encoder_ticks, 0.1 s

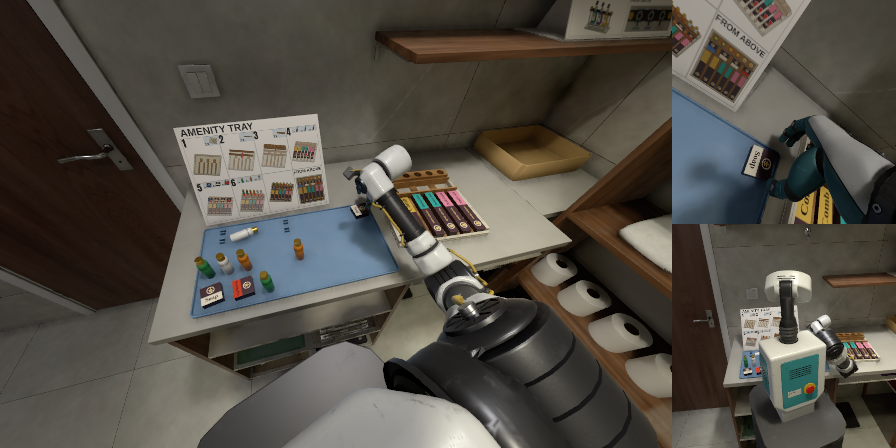R joints 19 37 107 24 -87 26, 501 -430 72, -2 0 -100, 94 -33 -1, 59, tips 15 10 124, 23 83 126, 7 84 125, -10 40 66, -21 39 60. Torso joints 332. Base. Head -32 47. Camera 81 -47 579, 55 -36 -76, -52 -85 2
2259,2475,3264,2319,1057,2347,59,15,10,124,23,83,126,7,84,125,-10,40,66,-21,39,60,332,0,0,2048,1689,2580

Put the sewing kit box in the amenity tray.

2229,2501,3279,2394,1108,2281,59,15,10,124,23,83,126,7,84,125,-10,40,65,-21,39,60,332,0,0,2048,1689,2580
